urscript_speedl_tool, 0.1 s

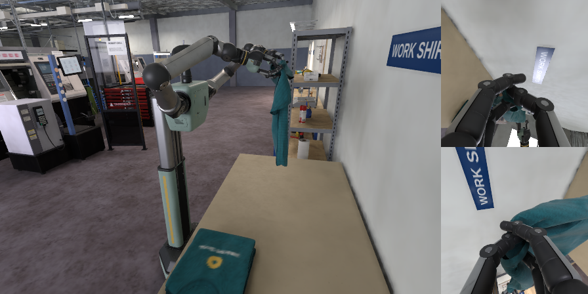R 253 67 1087, 94 34 4, -34 94 -1, 0, tips 0 8 141, 23 -13 139, 0 19 152, -23 -10 141. L 397 59 1547, 57 34 -75, 21 -94 -27, 0, tips 0 -5 139, 23 9 139, 0 -19 150, -23 7 141. Base. Camera 822, -1 36 93, 100 3 0

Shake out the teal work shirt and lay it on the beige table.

speedl(in_tool([0.000, 0.000, 0.000, 0.00, 0.00, 0.00]), a=5) # right
rq_move(255) # right
set_thumb([0.000, 0.000, 0.000]) # right
set_index([0.000, 0.000, 0.000]) # right
set_middle([0.000, 0.000, 0.000]) # right
set_ring([0.000, 0.000, 0.000]) # right
speedl(in_tool([0.000, 0.000, 0.000, 0.00, 0.00, 0.00]), a=5) # left
rq_move(255) # left
set_thumb([0.000, 0.000, 0.000]) # left
set_index([0.000, 0.000, 0.000]) # left
set_middle([0.000, 0.000, 0.000]) # left
set_ring([0.000, 0.000, 0.000]) # left
set_base([0.000, 0.000, 0.00])
